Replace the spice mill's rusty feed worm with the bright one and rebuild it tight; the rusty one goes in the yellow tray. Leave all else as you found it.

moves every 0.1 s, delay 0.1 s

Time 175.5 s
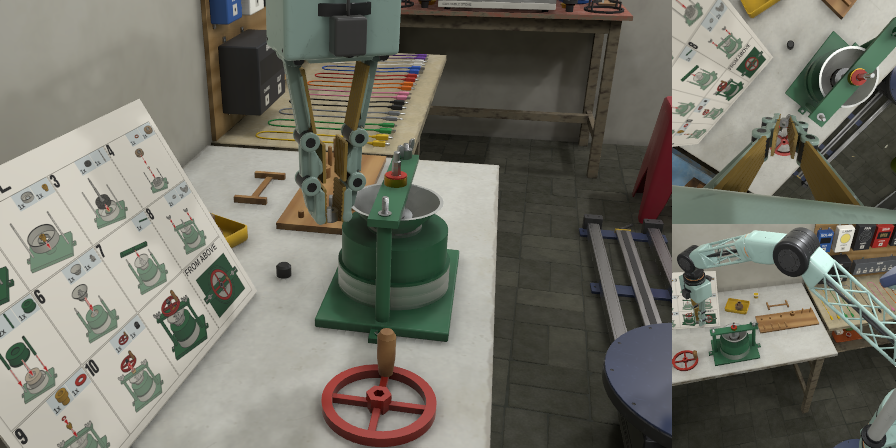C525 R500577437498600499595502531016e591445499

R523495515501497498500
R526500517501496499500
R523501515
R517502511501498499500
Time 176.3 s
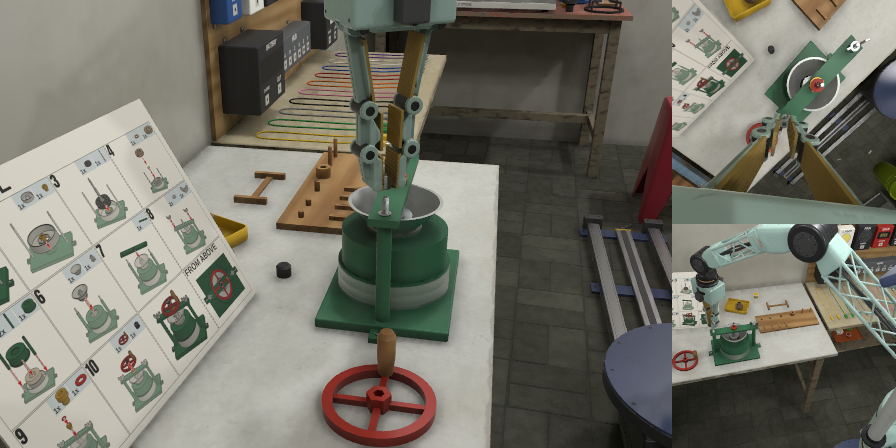C525 R515573446500600500593500538016e600430504

R500500500
hold
R500501500
R500506500
R500512501
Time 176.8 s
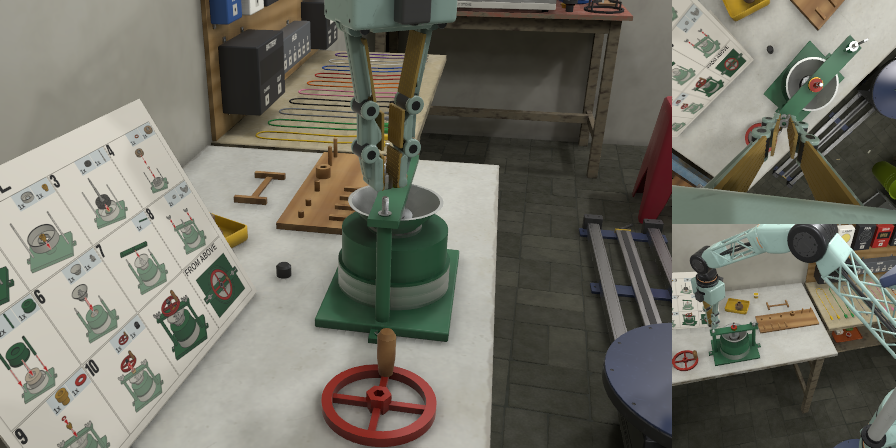C525 R515573446500600500593500538016e600430504

R500515501
R500515500
R500514500
R500513500
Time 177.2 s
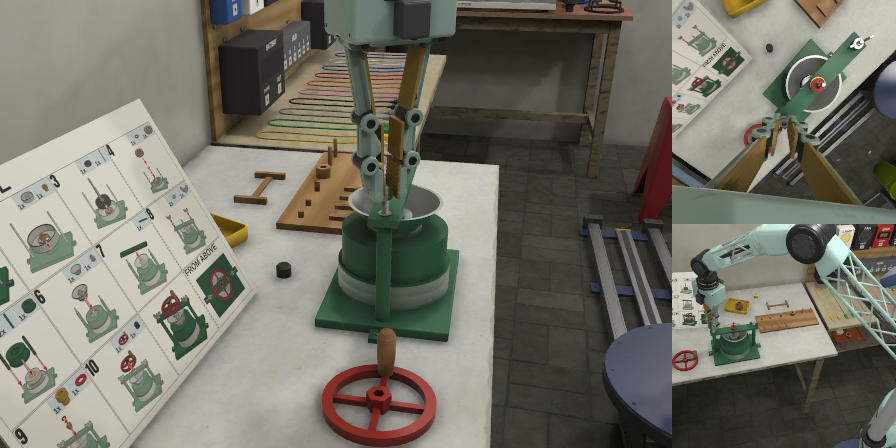C525 R515579446500600500593500538016e598433503

hold
hold
R499502501499516500500
R499502501499533500500
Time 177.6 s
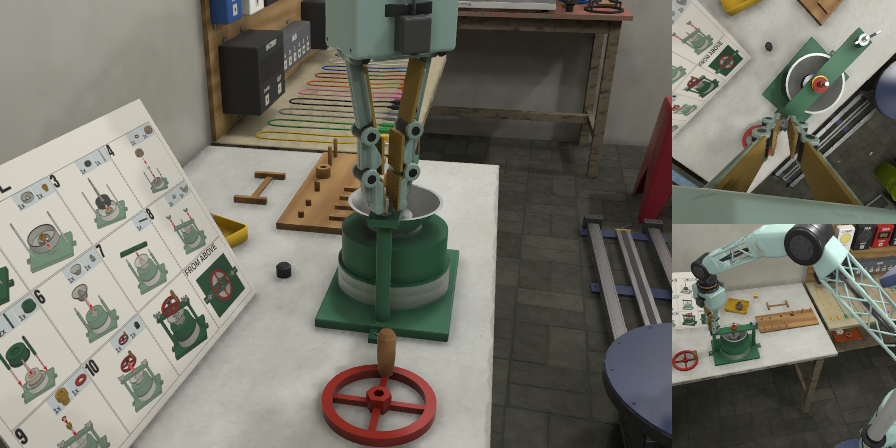C525 R516580446500600500593500538016e598433503

R499502501500542500500
R499502500500540500534
R499502501500526500500
hold
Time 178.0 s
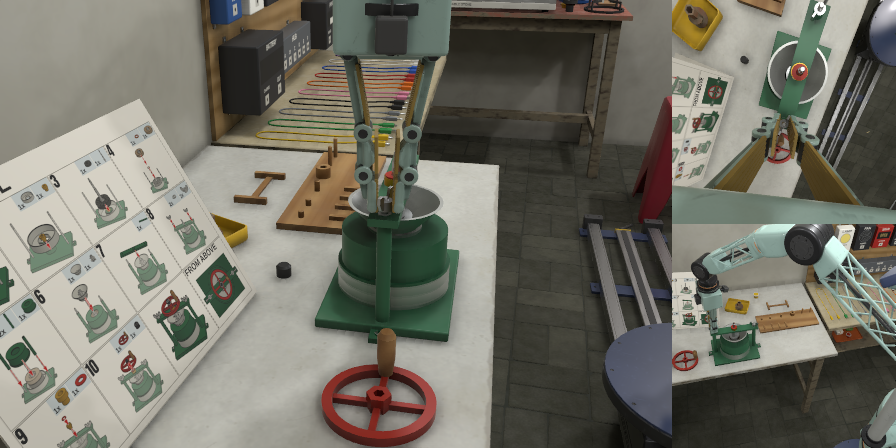C525 R515580446499600500598501482020e598433503

R500500500
hold
hold
R499500498
